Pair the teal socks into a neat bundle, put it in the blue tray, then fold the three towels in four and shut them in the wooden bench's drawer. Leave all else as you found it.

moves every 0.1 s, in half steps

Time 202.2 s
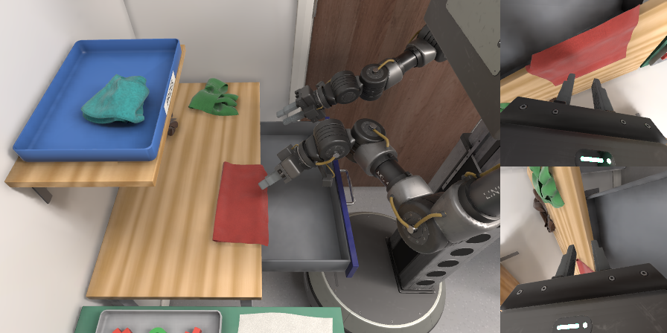C552 R516684447418557501557582499030e630632474 L501677379431572496458455421036e580637329

L482508540515484490500e470486538
L486506536511486493500e464486524
L494502515e459490492
Le457490477
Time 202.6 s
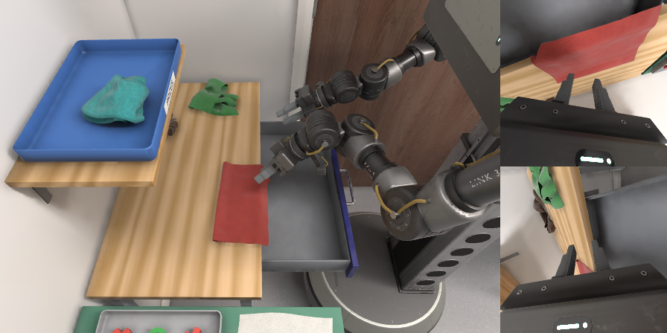C552 R516685447418557500557582499030e630632474 L499678385434575495463462415036e572635332

L500500496502500498500e457488475
L495504511506494495500e465488490
L484508536513486493500e485490526
L484508538513484493500e491492529
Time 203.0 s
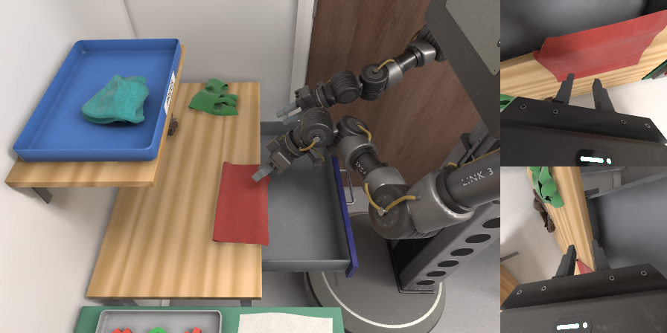C552 R516684447418557501557582499030e630632474 L496680389437578495468469411036e566632331

L492504521e478490504
Le468490479
Le467490471
L491504511508494495500e481492494
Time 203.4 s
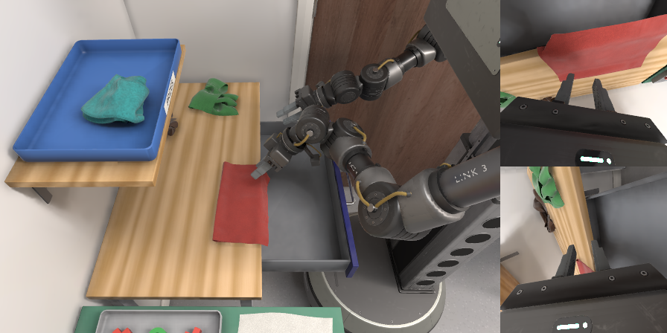C552 R516684447418557501557582499030e630632474 L496680390438578495470470409036e560630330

L482508534513486493500e503496532
L486508536511486493500e505496532
L496502517506494495500e490494503
Le478494480
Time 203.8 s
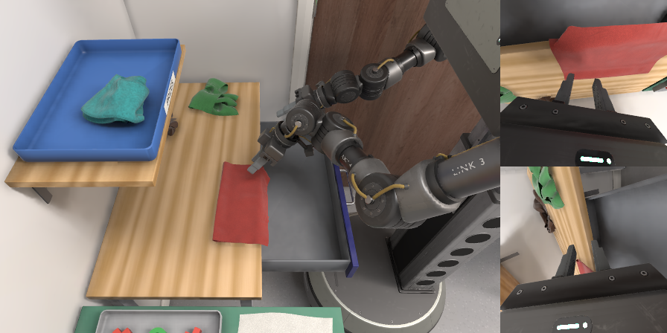C552 R516685447418557500557582499030e630632474 L493681396442581495476477406036e559629334

L500500496502500500503e477494476
L493504511506494497500e488494497
L485506530511486493500e505496532
L487506532511486493500e505496532
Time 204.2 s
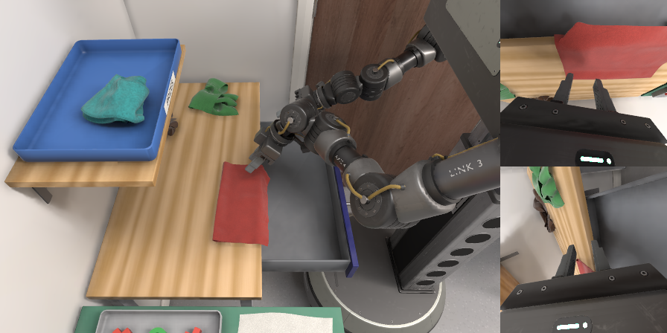C552 R516684447418557501557582499030e630632474 L491682399445583496482483403039e556628334

Le492494505
L498500500e482494484
Le482494480
L493502507506496497500e488494497
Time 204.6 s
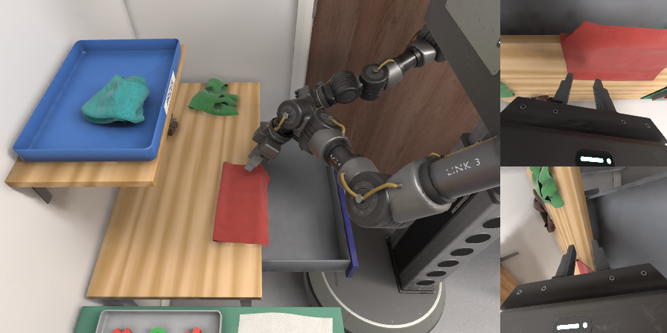C552 R516684447418557501557582499030e630632474 L491682400445584497483485403039e554626334

L487506524511488493500e501494524
L491506525509488493500e503494528
L497502512e497494508
L498500500502500500500e489496493
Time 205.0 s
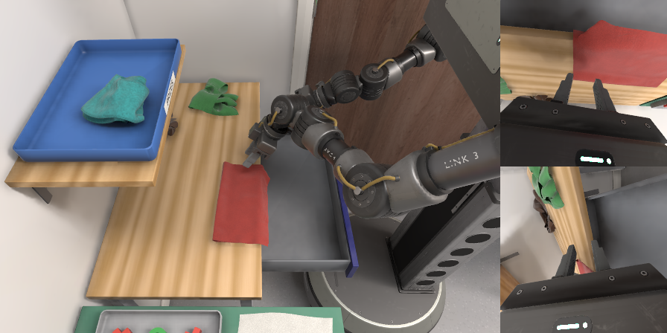C552 R516685447418557500557582499030e630632474 L489683404448586497489490401039e553625337

L496502502506496497500e494496501
L491504513510490495500
L494502517508490495500
L497502508504494498500e494496505
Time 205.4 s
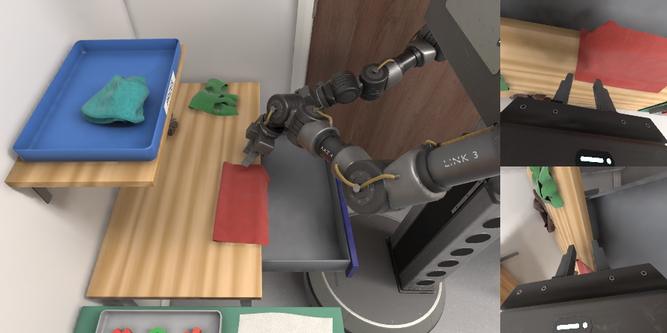C552 R516685447418557500557582499030e630632474 L488684406451587499494496400039e553624340

L498500502502498500503e487496493
L498500498504496498500e492496497
L496500504508492495500
hold
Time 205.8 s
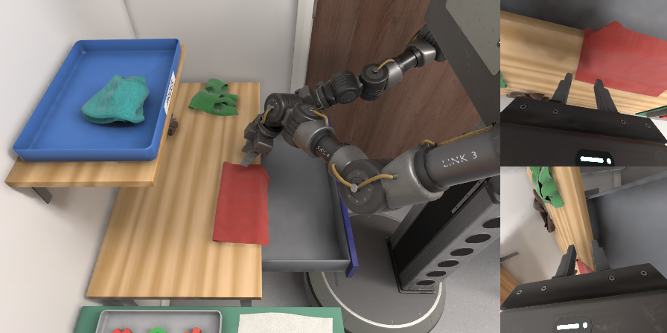C552 R516684447418557501557582499030e630632474 L487684406453588500498499400042e551623340

L500502504502498498500
L500500500502498500500
hold
hold
